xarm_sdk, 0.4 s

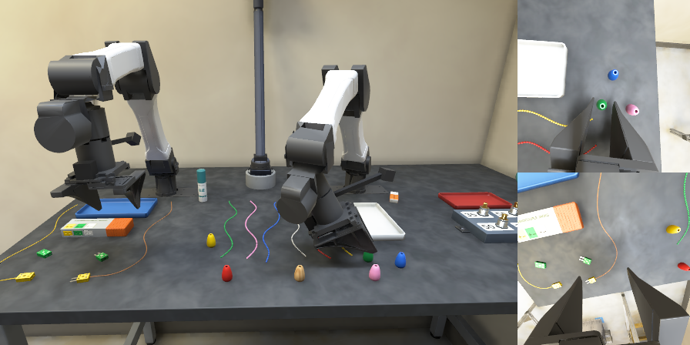R 396 -296 119, 1 3 -100, 0 100 3, 75. L 435 209 42, 7 50 -86, 99 -16 -1, 32. Camera 957 -23 378, -94 2 -33, 2 100 -1
right.set_servo_cartesian([396.3, -296.0, 118.7, 178.2, 0.7, -179.9])
right.set_gripper_position(850)
left.set_servo_cartesian([435.1, 208.8, 41.9, -179.2, -30.1, 80.7])
left.set_gripper_position(358)

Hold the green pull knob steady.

left.set_servo_cartesian([436.5, 207.2, 16.4, -179.2, -30.1, 80.6])
